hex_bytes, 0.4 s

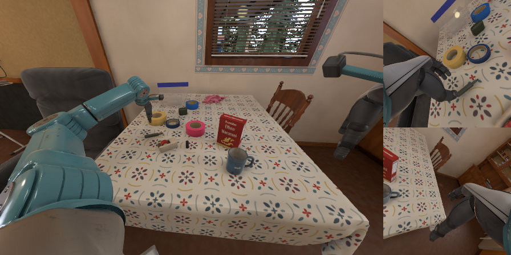R 324 170 212, 0 100 0, 77 0 64, 96, tips 15 -12 123, 21 106 124, 4 106 125. L -231 338 622, 1 100 0, 32 0 -95, 43, tips 15 -20 124, 24 -77 125, 6 -77 125. Camera 480, 0 54 84, 100 0 0

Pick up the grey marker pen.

8008008008008008000008008008008008008008008008006DE769A817FE7EF7618AC8008187FC8008138017FF811801
